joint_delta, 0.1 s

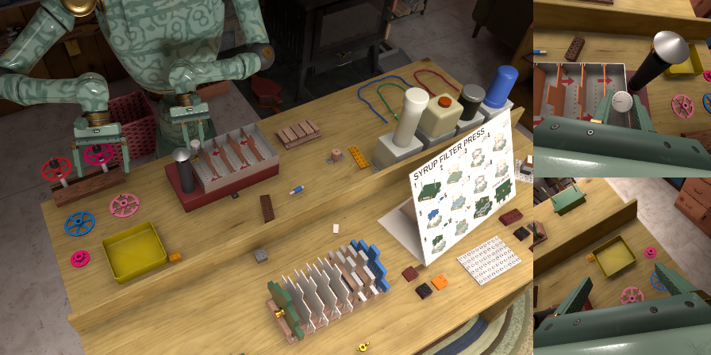R joints 33 64 -40 127 64 -105 -77, 440 -366 236, 59 -24 -77, -35 -94 2, 110. L joints 44 3 -76 102 41 -109 -79, 405 -96 161, 63 -17 -76, -26 -97 1, 32. Torso joints 462. Base. Camera 1328 -373 1185, -54 31 -78, 48 87 1

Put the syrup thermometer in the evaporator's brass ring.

R500500500500500500500501 L497503492497492510502495 B500500500
